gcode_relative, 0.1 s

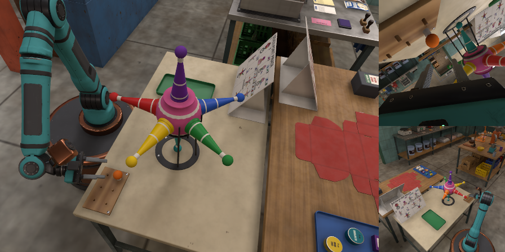R 71 -600 103, 95 -25 -19, 30 89 35, 48. Base. Camera 179 -1126 928, 25 59 -77, 94 -33 6

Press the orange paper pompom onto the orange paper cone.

G91 G1 X-0.3 Y2.0 Z-8.0 A-2.9 B2.4 C-0.2 S48.1
